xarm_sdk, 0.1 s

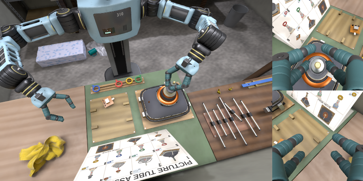R 536 -315 203, 53 47 -70, 67 -75 0, 50, tips 19 -33 131, 19 33 131, -19 33 131, -19 -33 131. L 569 152 255, 32 -63 -71, -89 -45 0, 8, tips 19 13 128, 19 -10 128, -19 -20 131, -19 20 130. Base. Camera 769 -53 723, -42 11 -90, 27 96 -2
right.set_servo_cartesian([535.8, -315.3, 202.7, -179.8, -45.2, 41.6])
right.set_gripper_position(383)
right.move_thumb(18.6, -33.0, 131.0)
right.move_index(18.6, 33.5, 131.3)
right.move_middle(-18.6, 33.5, 131.0)
right.move_ring(-18.6, -33.2, 131.1)
left.set_servo_cartesian([569.3, 152.3, 254.7, -179.9, -44.9, -63.4])
left.set_gripper_position(59)
left.move_thumb(18.6, 13.5, 128.2)
left.move_index(18.6, -10.4, 127.6)
left.move_middle(-18.6, -20.1, 130.6)
left.move_ring(-18.6, 20.5, 130.4)
base.move(0.0, 0.0, 0.0)

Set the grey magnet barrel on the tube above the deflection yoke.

right.set_servo_cartesian([535.8, -315.3, 202.6, -179.8, -45.3, 41.5])
right.set_gripper_position(382)
right.move_thumb(18.6, -32.6, 130.9)
right.move_index(18.6, 33.4, 130.7)
right.move_middle(-18.6, 34.1, 131.1)
right.move_ring(-18.6, -33.8, 131.1)
left.set_servo_cartesian([569.5, 152.3, 238.1, -180.0, -44.9, -63.4])
left.set_gripper_position(57)
left.move_thumb(18.6, 13.7, 128.5)
left.move_index(18.6, -10.2, 127.2)
left.move_middle(-18.6, -9.6, 127.1)
left.move_ring(-18.6, 8.8, 126.8)
